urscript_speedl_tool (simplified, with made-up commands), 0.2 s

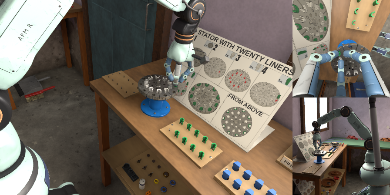R 140 426 687, 0 100 0, -96 0 -29, 19, tips 0 -16 146, 13 8 146, -19 10 148. Base. Camera 568, 4 60 80, 100 -7 0

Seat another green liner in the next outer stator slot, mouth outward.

speedl(in_tool([0.146, 0.041, -0.053, 0.01, 0.00, 1.38]), a=5)
rq_move(220)
set_thumb([0.000, -0.005, 0.006])
set_index([0.007, 0.008, 0.000])
set_middle([0.015, -0.006, -0.004])
set_base([0.000, 0.000, 0.00])
